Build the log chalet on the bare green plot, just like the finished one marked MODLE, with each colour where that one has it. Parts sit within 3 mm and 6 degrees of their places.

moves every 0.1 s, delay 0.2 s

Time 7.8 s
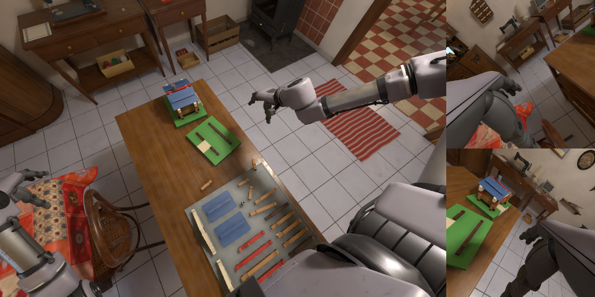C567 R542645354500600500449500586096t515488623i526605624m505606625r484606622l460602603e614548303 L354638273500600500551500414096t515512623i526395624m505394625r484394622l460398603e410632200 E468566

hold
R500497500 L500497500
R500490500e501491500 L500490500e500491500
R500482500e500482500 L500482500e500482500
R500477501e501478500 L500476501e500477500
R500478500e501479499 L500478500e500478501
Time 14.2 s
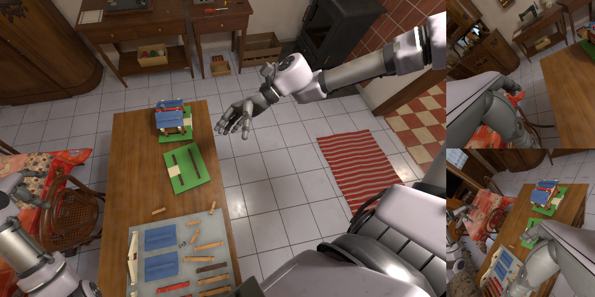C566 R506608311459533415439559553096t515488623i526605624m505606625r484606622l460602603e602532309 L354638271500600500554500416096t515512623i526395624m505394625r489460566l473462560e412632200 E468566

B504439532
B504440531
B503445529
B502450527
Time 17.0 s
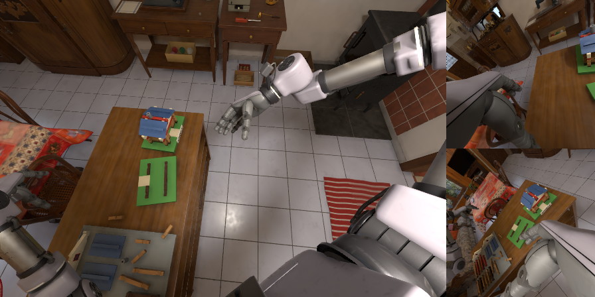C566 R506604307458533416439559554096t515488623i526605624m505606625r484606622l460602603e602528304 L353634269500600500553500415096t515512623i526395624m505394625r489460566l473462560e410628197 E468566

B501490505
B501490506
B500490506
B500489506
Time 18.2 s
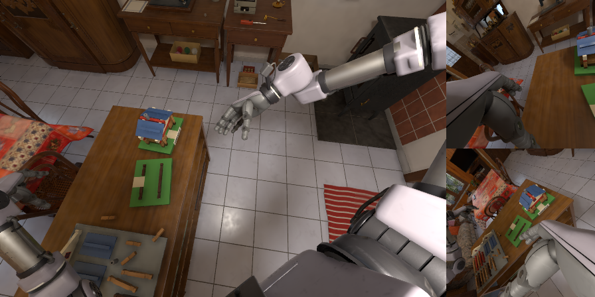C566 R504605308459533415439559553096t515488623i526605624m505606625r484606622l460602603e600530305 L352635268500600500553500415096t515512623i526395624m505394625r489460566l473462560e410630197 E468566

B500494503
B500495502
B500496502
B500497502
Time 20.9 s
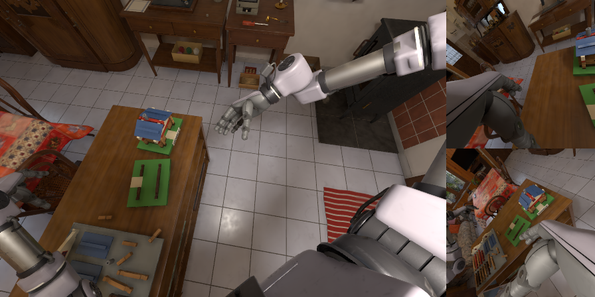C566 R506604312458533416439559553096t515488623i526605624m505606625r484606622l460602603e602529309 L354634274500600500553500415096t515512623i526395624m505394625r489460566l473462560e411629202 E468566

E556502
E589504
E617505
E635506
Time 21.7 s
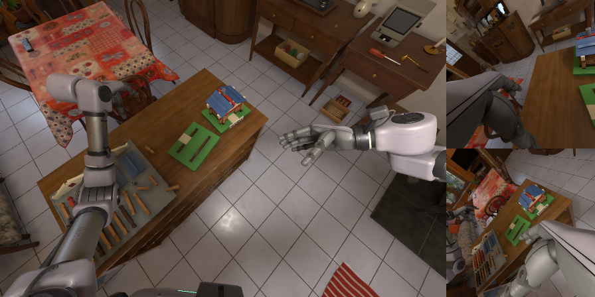C567 R549602289415533458484559579096t515488623i526605624m505606625r484606622l460602603e623526229 L404632352500600500491500400096t515512623i526395624m505394625r489460566l473462560e406626259 E514568

hold
hold
hold
hold
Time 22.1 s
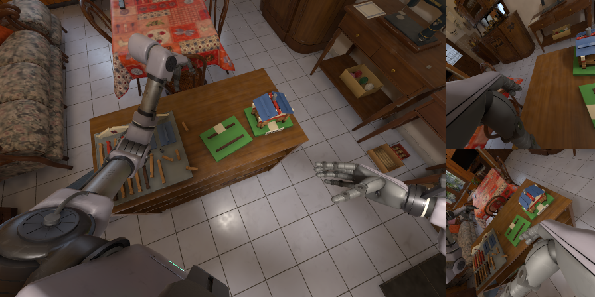C569 R567603266406533495516559579096t515488623i526605624m505606625r484606622l460602603e612528181 L458633379500600500452500412096t515512623i526395624m505394625r489460566l473462560e424628294 E529569

hold
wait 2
L494504493t500498501i500502501m500502500
L488508484500498500500t500494501i499505501m500506500
L482515471501493500500t500492501i499508501m500509500
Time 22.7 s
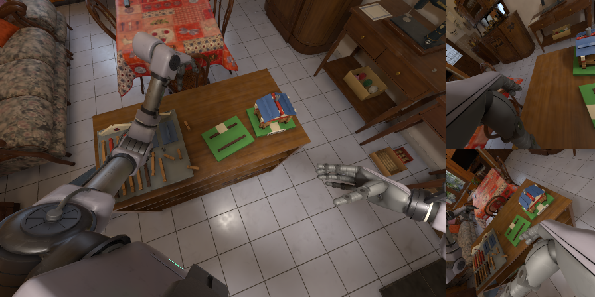C569 R568603264406533497518559579096t515488623i526605624m505606625r484606622l460602603e611528178 L461633379500600500450500413096t515512623i526395625m505394625r489460566l473462560e424628294 E530569

L479519460501489499500t500490501i499510500m500510500
L477523451501484499500t500490500i499510500m500510500
L476523449502480499500t500490500i499510500m500511500
L475524447502477499500t500490500i499510500m500511500
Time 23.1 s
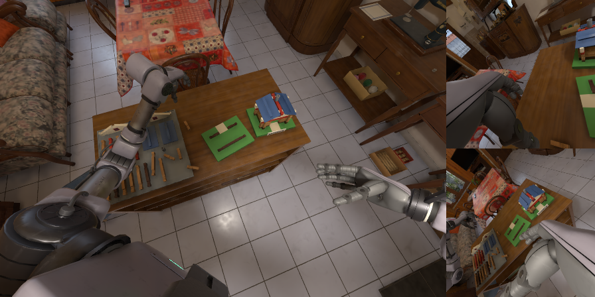C569 R567603264406533497518559579096t515488623i526605624m505606625r484606622l460602603e611528178 L452641363500600502466502406078t515500625i525408626m505406625r489460566l473462560e405634279 E530569

L472525447502475500500t500489500i499510500m500511500
L470525449502474500500t500489500i499510500m500510500
L468525451501473500500t500490500i499510500m500510500
L466525453501472500500t500490500i499511500m500511500
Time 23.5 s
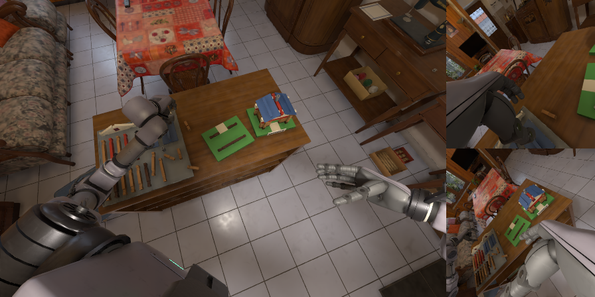C569 R568603264406534497518559579096t515488623i526605624m505606625r484606622l460602603e611528178 L440652339500600506502506400051t515486625i523421626m505421625r489460566l473462560e389636255 E530569

L464526455502470501500t500490500i499511500m500511500
L461527455502468502500t500490500i499506500m500505500
L460526457501468502500t500497500i500505500m500505500
L458526461501467502500t500496500
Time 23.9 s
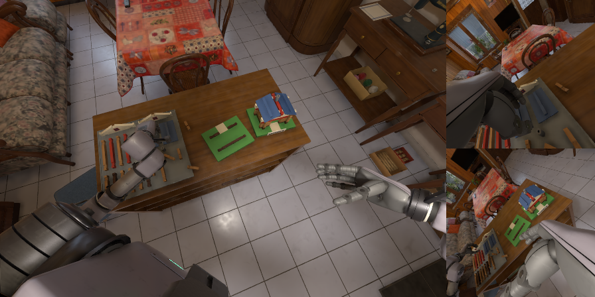C569 R568603264406533497518559579096t515488623i526605624m505606625r484606622l460602603e611528178 L424663319496600509545510411026t515474625i522433626m505433625r489460566l473462560e387637230 E530569

L455526463501466502500t500494499i500505499m500504499r500500499l500500499
L454526464501465503500t500499500i500501500m500501500
L452526466500463503500t499500500i500499500
L451526469500462503500t500501500
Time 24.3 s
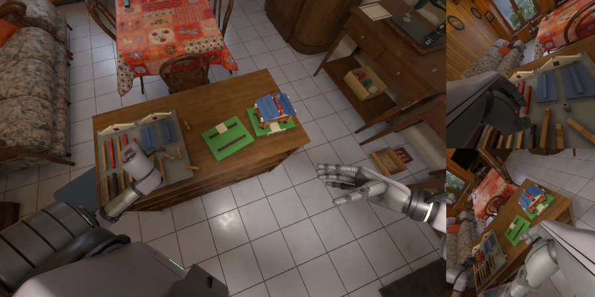C569 R567603264406533497518559579096t515488623i526605624m505606625r484606622l460602603e611528178 L405673302490599508583513445017t515469624i522438625m505437625r489460566l473462559e382631218 E530569

L449525472500462503500r500500501
L447525473499461503500l500500501
L447524475499462503500
L451522476499468503500
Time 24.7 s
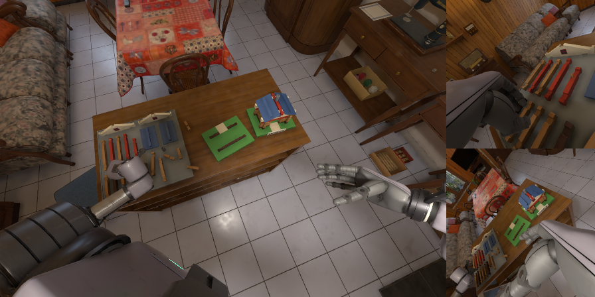C569 R568603264406533497518559579096t515488623i526605624m505606625r484606622l460602603e611528178 L383684289484599501599516498019t515470624i522436626m505436625r489460566l473462559e370620224 E530569

L458520477498477502500
L472517483498487501500
L487513491499495500500
L496508496
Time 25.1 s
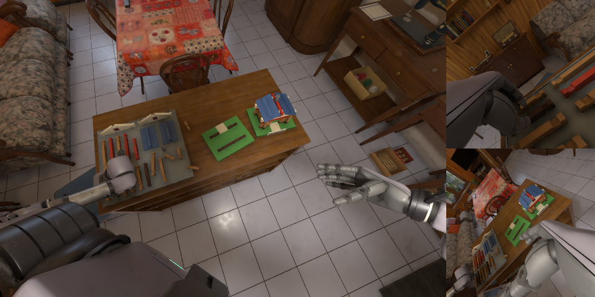C569 R567603264406533497518559579096t515488623i526605624m505606625r484606622l460602603e611528178 L366692280481598495593519531019t515470624i522436626m505436625r489460566l473462560e361607233 E530569

hold
hold
hold
L500505500
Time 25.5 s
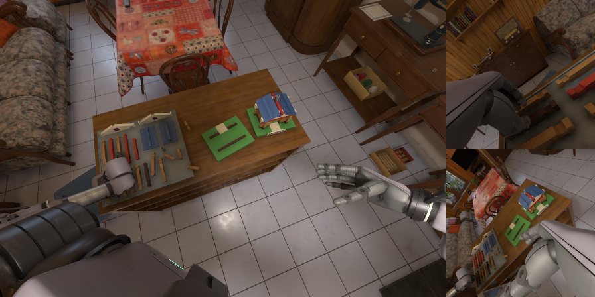C569 R568603264406533497518559579096t515488623i526605624m505606625r484606622l460602603e611528178 L364695278482598494592519533019t515470624i522436626m505436625r489460566l473462560e361608232 E530569

L499511500
L500515499
L500515500500501500500
L500513500
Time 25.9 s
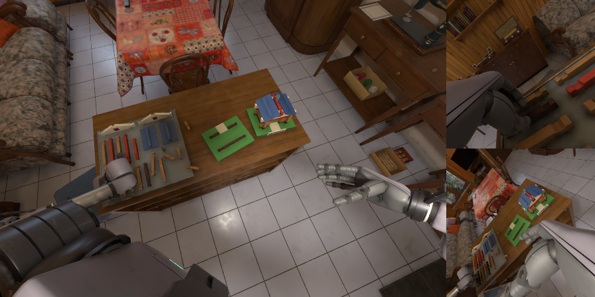C569 R568603264406533497518559579096t515488623i526605624m505606625r484606622l460602603e611528178 L364698278482598493592519533019t515470624i522436626m505436625r489460566l473462560e363611230 E530569

L500508500t500499500i500503500m500502500
L500503500t500496500i499506500m500505500
Lt500496500m500505500
Lt500496500i499506500m500506500
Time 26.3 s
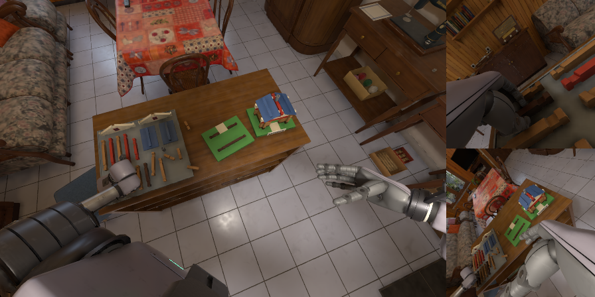C569 R568603264406533497518559579096t515488623i526605624m505606625r484606622l460602603e611528178 L364703278482598493593519532017t515470624i522437626m505437625r489460566l473462560e368618226 E530569

L500500500t500501500i500502500m500506500
Lt501490497i500506498m500504498r500500499l500500499
Lt502479493i499510496m500508495r500500497l500500497
Lt503470488i499514494m500511493
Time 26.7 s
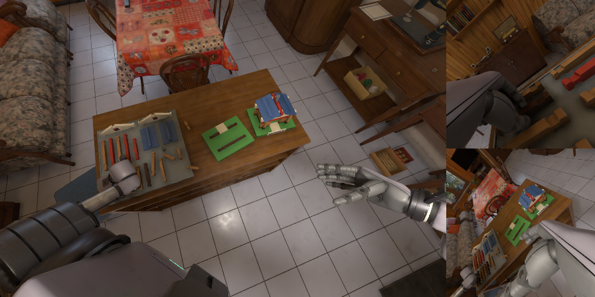C569 R568603264406533497518559579096t515488623i526605624m505606625r484606622l460602603e611528178 L364703278482598494593519532011t515468625i521442626m505443626r489460566l473462560e368618226 E530569

L500498500t503472488r500500497l500500497
L501490501t504472488i499515494m500513494r500500497
L504482502r500500497l500500498
L518477509500505500500r500500497l500500498
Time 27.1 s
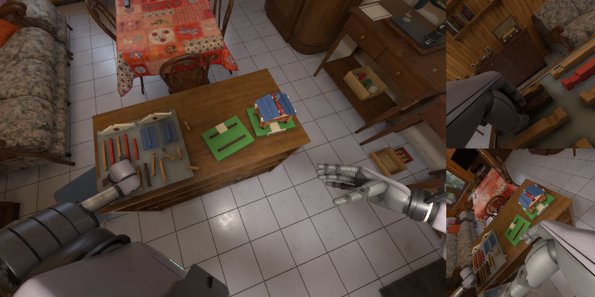C569 R568603264406533497518559579096t515488623i526605624m505606625r484606622l460602603e611528178 L364702278482598494593519533008t515466624i521442626m505442625r489460563l473462556e368618226 E530569

L534478516500513500500
L545486520500523499500m500513493r500499497l500499498
L548493521500531499500
L552497523500536500500
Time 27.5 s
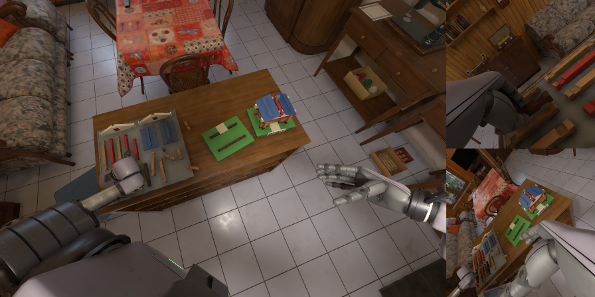C569 R568603264406533497518559579096t515488623i526605624m505606625r484606622l460602603e611528178 L374693283482598496596519519008t515466624i521442626m505443625r489460559l473462554e367617226 E530569

L556499525500539500500r500499498l500499498
L556501525501539500500
L556500526501539500500
L557500526500539499500
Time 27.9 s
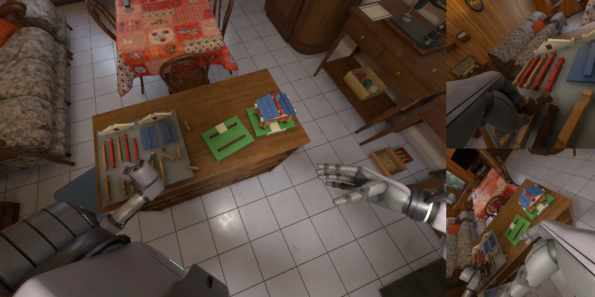C569 R567603264406533497518559579096t515488623i526605624m505606625r484606622l460602603e611528178 L400692295484598506590517460008t515466624i521442626m505443625r488458556l472461551e394637210 E530569

L557500527500538499500
L556500526501537499500
L558501527500537499500
L556500527500535499500
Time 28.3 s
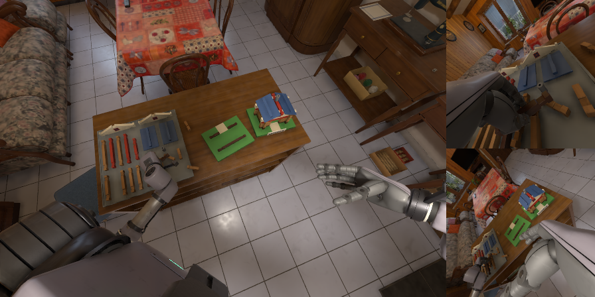C569 R568603264406533497518559579096t515488623i526605624m505606625r484606622l460602603e611528178 L426692307490599513554517417008t515466624i521442626m505443625r488458556l472461551e410643205 E530569

L558499528500535499500
L558500528500534499500
L556500527500532499500
L556499527500531499500
